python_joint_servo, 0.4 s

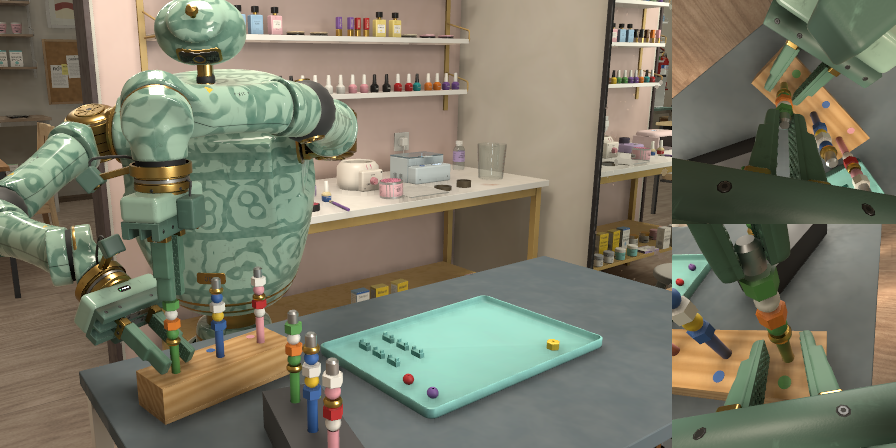R joints 82 13 -78 71 -108 36 -25, 659 99 68, 39 77 -50, 89 -45 1, 30. L joints 116 4 -105 38 146 -112 150, 664 104 159, -1 0 -100, -99 16 1, 11. Torso joints 228. Base. Camera 1378 374 410, -97 -9 -23, -9 100 -1
right.servo_j([1.431, 0.225, -1.359, 1.232, -1.882, 0.624, -0.432])
right.gripper.move(0.030)
left.servo_j([2.016, 0.072, -1.833, 0.664, 2.545, -1.960, 2.615])
left.gripper.move(0.011)
torso.move(0.228)
base.move(0.000, 0.000, 0.000)

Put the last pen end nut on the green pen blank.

right.servo_j([1.432, 0.225, -1.360, 1.234, -1.885, 0.625, -0.428])
right.gripper.move(0.009)
left.servo_j([2.016, 0.073, -1.833, 0.666, 2.544, -1.958, 2.614])
left.gripper.move(0.000)
